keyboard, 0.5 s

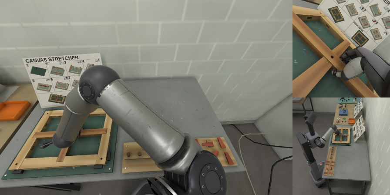R -357 566 262, -21 98 1, -19 -5 98, 25, tips 13 19 105, 17 57 105, 3 56 105, -10 54 102. Base. Head -43 48. Camera 587, 0 74 67, 100 0 0

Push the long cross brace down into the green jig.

> f1 z7 thumb 1 -27 8 index 0 17 4 middle 0 10 2 ring -1 7 1
